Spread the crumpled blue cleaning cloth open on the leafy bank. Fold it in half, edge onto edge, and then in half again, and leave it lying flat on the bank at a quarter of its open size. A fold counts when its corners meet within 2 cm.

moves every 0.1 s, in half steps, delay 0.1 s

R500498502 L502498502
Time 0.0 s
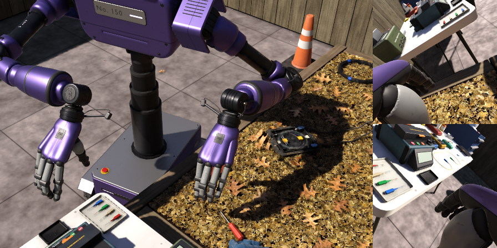C539 R386826568500600500455500411168t526482716i537682718m507683719r478684713l451681680e302750671 L524837579500600500545500589168t526518716i537318718m507317719r478316713l451319680e617800697

hold
Li501500500m501500500r500518502l500504502
Li503500500m502500500r501572489l503539511
Li504500500m503500500r503602448l510593492
Lm503500500r504585407l513605443
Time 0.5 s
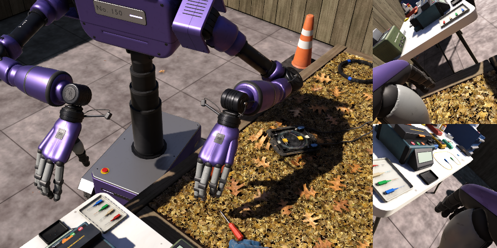C539 R386826568500600500455500411168t526482716i537682718m507683719r478684713l451681680e302750671 L524837579500600500545500589168t526518716i539318718m508317719r478369709l453346690e617800697

Lr503537421l509565421
Lr501506459l502516440
Ll500499478
Lr501500497l501499496
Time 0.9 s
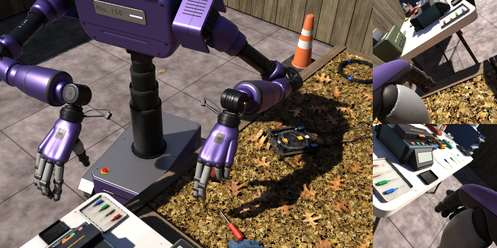C539 R386826568500600500455500411168t526482716i537682718m507683719r478684713l451681680e302750671 L524837579500600500545500589168t526519716i541318718m511317719r482430618l462433611e617800697

Ll501500497
Ri501500500m501500500r500482502l500496502 Ll501500497
Ri503500500m502500500r501428488l503461511 Ll501500497
Ri504500500m503500500r503398448l510407492 Ll501499498
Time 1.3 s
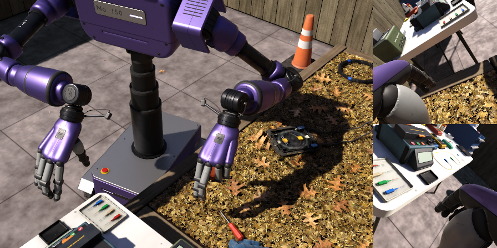C539 R386826568500600500455500411168t526482716i537682718m508683719r478671714l451677682e302750671 L524837579500600500545500589168t526519716i541318718m511317719r483430616l463433607e617800697

Rm503500500r504415408l513396443
Rr503463421l509436421 Ll500499498
Rr501494459l502484439
Rl500501478
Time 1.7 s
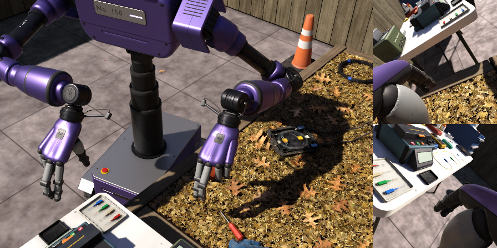C539 R386826568500600500455500411168t526481716i541682718m511683719r482570619l463567614e302750671 L524837579500600500545500589168t526519716i541318718m511317719r483430616l463432605e617800697

Rt500501500i501498501m500499500r501500497l501502491 Lt500499500i501502501m500501500
R504498504t500509502i501488501m500491500l501501495 L502498500t500491502i501512501m500509500
R508496508500498498500t500514502i500486501m500488500 L506498494t500486502i500514501m500512500
R516494516500496498500t500514501i500489500m500488500 L512498486t500486501i500511500m500512500
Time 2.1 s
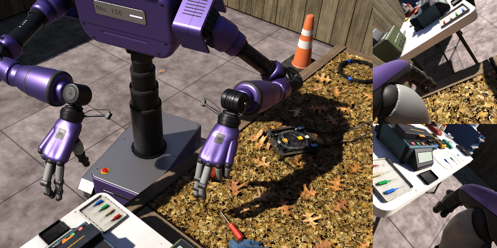C539 R386826569500600500455500411163t526486717i542673720m511677719r483570616l463568605e302750671 L524837579500600500545500589163t526514717i542327720m511323719r483430616l463432605e617800697

R522490522500494496500t500508500i500490499m500488500 L520496478500502500500i500510499m500512500
R530488528500494496500i500489500m500488500 L526496470i500511500m500512500
R534488534500492494500i500489500m500488500 L530496462500504502500i500511500m500512500
R536488536500490494500t500503498i500488500m500488500 L532496460t500497498i500512500m500512500
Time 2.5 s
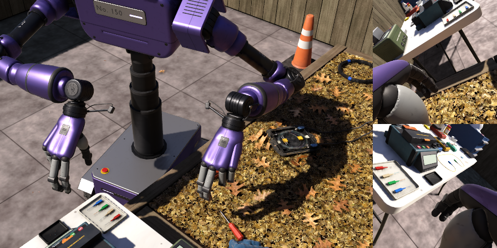C539 R392824573503600499459501409136t526498719i541659719m511661719r483570616l463568604e300750672 L528837573500600501547499588135t527501719i541341719m511339719r483430616l463432605e618798694

R536488536502490494500t500510500i500489500m500488500 L532494460498502500500t500490500i500511500m500512500
R536488536502492492500t500512500i500488500m500488500 L532494460t500488500i500512500m500512500
R538488536502492492500t500511500i500488500m500488500e496518508 L532496460496502500500t500488500i500512500m500512500
R536488536502490492500t500510500i500488500m500488500e496518508 L532496460t500489500i500512500m500512500
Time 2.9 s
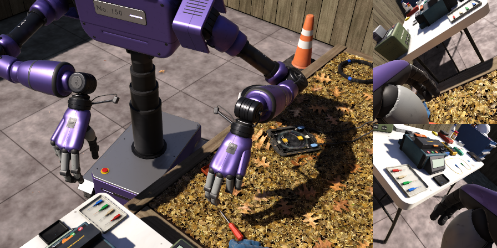C539 R401821582509600499466502406107t526510718i541641720m511644719r483570616l463568604e298752673 L536836562500600501550499587106t527490718i541359720m511356719r483430616l463432605e621795688

R538488536504490494500t500511500i500488500m500488500e498514506 L534496460498502500500t500489500i500512500m500512500
R538488536504490494500t500511500i500488500m500488500 L532496460t500489500i500512500m500512500
R540488536502490492500t500511500i500488500m500488500 L532496460496502498500t500489500i500512500m500512500
R538488536502490492500t500511500i500495500m500488500 L532496462496502498500t500489500i500512500m500512500
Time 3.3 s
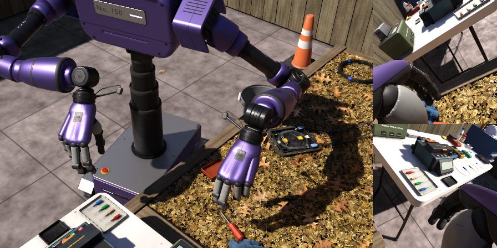C539 R409819589514599500473504404077t526523718i541626720m511628719r483570616l463568604e298753674 L543836553500600501552499586076t527476718i541374720m511372719r483430616l463432605e622792682

R538490534502492492500t500511500i500495500m500495500 L532494462t500489500i500505500m500511500
R542492528504490492500t500511500i500496500m500496500 L532496460496502500500t500489500i500505500m500505500
R544498524504490492500t500512500 L532498460t500489500m500503500
R548502516504488492500t500501500i500499500 L532502460498502500500t500488500
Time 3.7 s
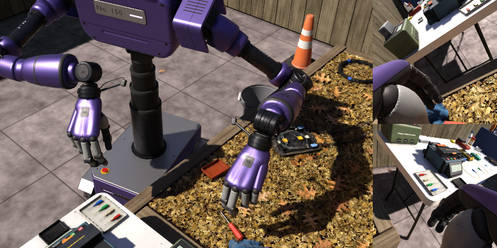C539 R418817595519598503480507402057t526537718i541620720m511621719r483570616l463568604e299755674 L549835544500600501553499584054t527462718i541382720m511382719r483430616l463432605e623789677

R552510510502488490500t500506499i500496499m500496499r500501497l501500498 L532502460t500497499i500502499m500503499r500500499
R554514504502488490500t500505500i500501500m501500500r499500500l501500500e516534502 L532502460496502500500t500491498i499505499m500506498r500499496l501499496
R554516504504490490500t500507499i500498499m500498499r500500499l500500499 L532504462t500498500i500501500m500501500r499500500l500499500
R556514502502490488500t501511498i499496499m500496499r500501496l500501496 L532504462496502500500t500492499i500502500m500502500r500500498l500499498
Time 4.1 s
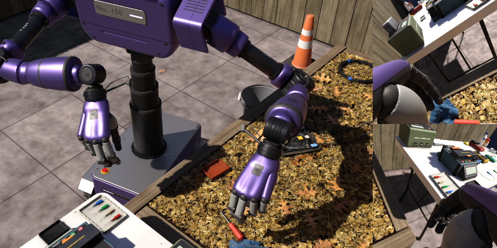C539 R430820597524597508490511401049t527544718i541619719m511619719r483570615l463568604e304759673 L556836535500600501556499583040t527453717i541386719m511387718r483429613l463431602e623787671

R556514500500490488500t500501500i500501500m500501500r500500501l500500501 L532502460t499501501i501497500m500496501r500500502l500500502
R554516502502490488500t499498501 L532504462498502498500
R556514504502490488500l501500503 L532504460
R556514502502490488500 L532504460496500500500t500501500
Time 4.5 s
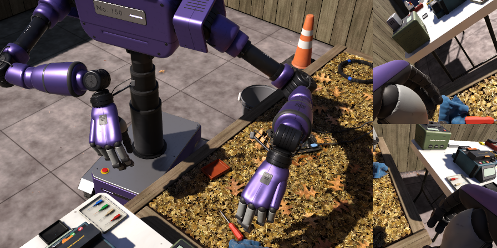C539 R441823597530595512498513401048t526545718i541619719m511619719r483570615l462568604e308762672 L562837527500600501557499582043t526453717i542384719m511383719r483430615l463431604e623784666

R556514502502490488500t500499500 L532502462496502500500
R556516502502490490500 L532502462
R554516500500492490500e528534502 L532504460496502500500
R552514502500492490500 L530504464
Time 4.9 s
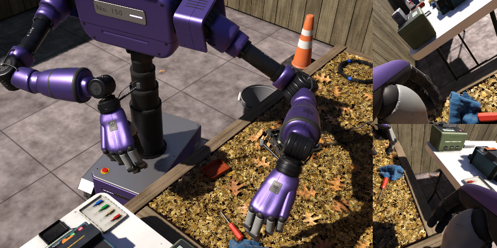C539 R455827597536592518508516402049t526544718i541620719m511620719r483570616l463569604e316767670 L569839517499600501560499580044t526453717i542383719m511383719r483429615l463431604e623780657

R546512502502494490500 L526502468496500498500
R534508500500496492500 L518500478496500498500
R522504502500498494500 L514500486
R510502502 L508500496
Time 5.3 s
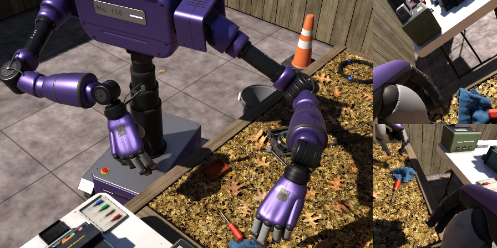C539 R463829598539589522514518403049t526544718i541620719m511620719r483570616l463569604e321770669 L573839511500600501560499580044t526453717i542383719m511383719r483429615l463431604e622778652

R504500502
hold
hold
hold
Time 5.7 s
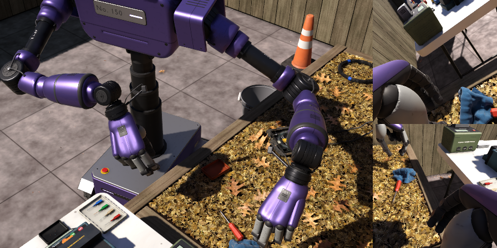C539 R464829598540589521514517402049t526544718i541620719m511620719r483570616l463569604e321770669 L574839511500600500560500580044t526453717i542383719m511383719r483429615l463431604e622778653

hold
hold
R502498504 L498496504
hold
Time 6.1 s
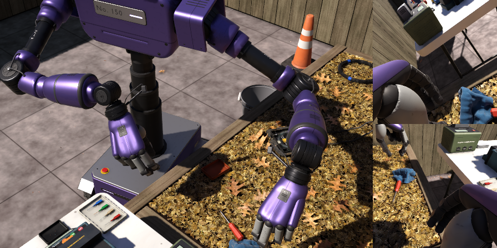C539 R464829598540589521513517402049t526544718i541620719m511620719r483570616l463569604e320770669 L574839510500600500560500580044t526453717i542383719m511383719r483429615l463431604e622779653

hold
hold
L500502504500496500500t500496500i500503500m500505500
L500504506500492500500
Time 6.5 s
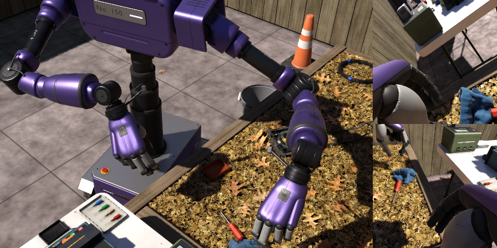C539 R464829598540589521513517402049t526544718i541620719m511620719r483570616l463569604e321770669 L574839511500600500560500580044t526453717i542383719m511383719r483429615l463431604e622779653

L500510508500484500500t500496500i500503500
R500498502 L502516508500478500500t500497500i500503500m500503500
L500524512500472500500i499500500m500501499
L500526512500468500500t501491498i499503499m500505498r500500496l501500497
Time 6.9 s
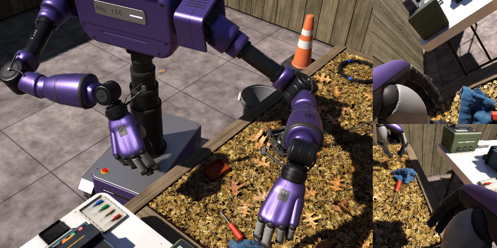C539 R464829598540589521513517402049t526544718i541620719m511620719r483570616l463569604e321770669 L574842512500600500548500588034t526448717i542388719m511388719r483429615l463431604e622781656

L500526512500466500500t500499500i499500500m500501500r499500500l501500500
L500526512500466500500t500494499i500503500m500503500r500500497l501500498
L500528512500468498500t499504501i501500501m500498501r500500503l500500502
L500528512502468498500t500498500m500501500r500500501l500500501e484520490
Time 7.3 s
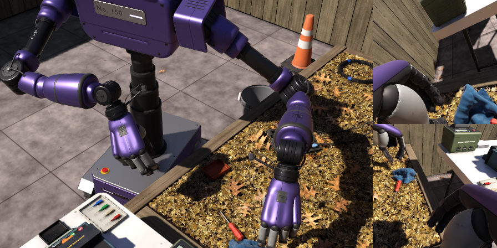C539 R464829598540589521514517402049t526544718i541620719m511620719r483570616l463569604e320770669 L574848514500600500522500597027t527443717i541389719m511391718r483430613l463431603e620787662

L498526510502468498500t500504501m500498501r500500502
L498526510502468500500
L500526510500468500500
L500526512500468498500
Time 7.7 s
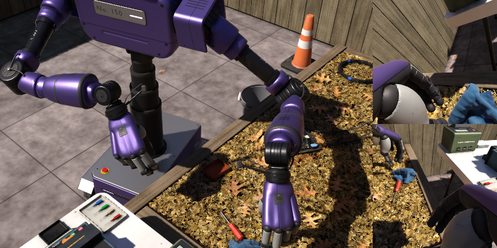C539 R464829598540589521513517402049t526544718i541620719m511620719r483570616l463569604e320770669 L574854516499600501497499600031t527446717i542389719m511390719r483430615l463431604e617793665

L500528512502470498500
L500528508502476498500
L500530506502484498500
L498532506502490498500
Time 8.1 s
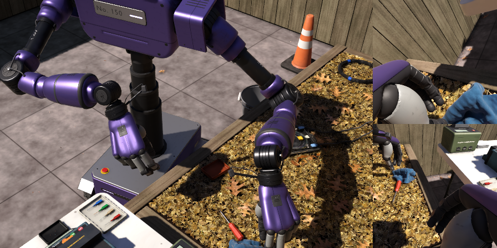C539 R464829598540589521513517402049t526544718i541620719m511620719r483570616l463569604e320770669 L575860517499600501475499597031t527447718i542389719m511389719r483430615l463431604e611801666

L500532504
L500534504500500500500
L500532504
R502500502500498500500 L500526504
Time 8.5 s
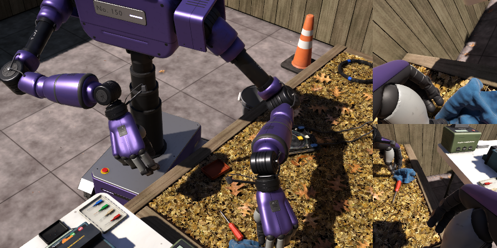C539 R464829598540589521513517402049t526544718i541620719m511620719r483570616l463569604e320770669 L574869518499600502472498596031t527447718i542389719m511389719r483430615l463431604e608804666

R500498502 L502516502
R500498502 L502508502
hold
L500500502
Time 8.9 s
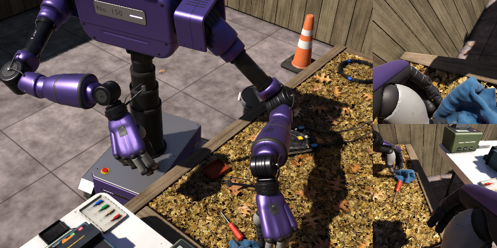C539 R464829598540589522514517403049t526544718i541620719m511620719r483570616l463569604e320770669 L575871518500600502472498596031t527447718i542389719m511389719r483430615l463431604e608805667

hold
hold
hold
hold
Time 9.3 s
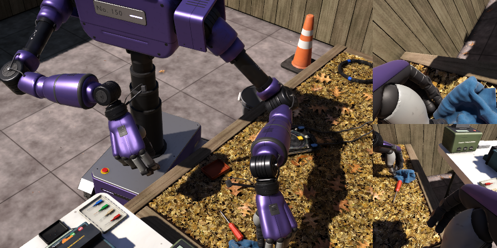C539 R464829598540589522514517403049t526544718i541620719m511620719r483570616l463569604e320770669 L575872518500600502472498596031t527447718i542389719m511389719r483430615l463431604e607805667

L498498502t500495500i500505500m500505500
L494498502
L492500500498500500500t500495500i500505500m500505500
L492500500t500496500i500505500m500505500
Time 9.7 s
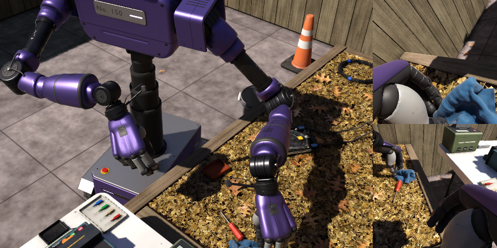C539 R464829598540589522514517403049t526544718i541620719m511620719r483570616l463569604e320770669 L574871518500600501472499596023t527442718i542393719m511394719r483430615l463431604e607806667

Lt500496500i500505500m500505500
L500500502t500496500i500505500m500505500
Lt500496500i500505500m500505500
Lt499496500i500505500m500505500
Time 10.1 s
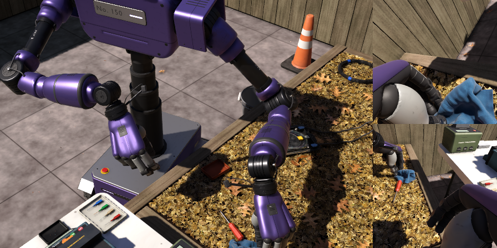C539 R464829598540589522514517403049t526544718i541620719m511620719r483570616l463569604e320770669 L573872517500600501472499596011t527438718i542400720m511401719r483430615l463431604e607806667

Lt499495500i500505500m500505500
Lt500495500i499506500m500505500
Lt500494500i499506500m500505500
Lt500494500i500506500m500505500
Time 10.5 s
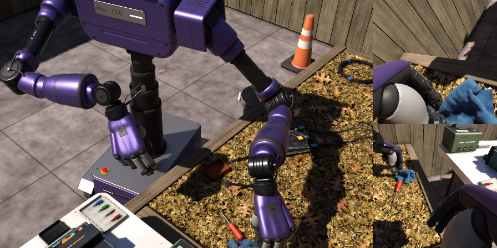C539 R464829598540589522514517403049t526544718i541620719m511620719r483570616l463569604e320770669 L573872517500600501472499596002t526434718i542406720m511406720r483430615l463431604e607806667

Lt500493500i500506500m500506500
Lt500495498i500503499m500503498
Lt501487496i498507498m500507497r500499497l501500497
Lt501480493i498509496m499510495r500500495l501499495
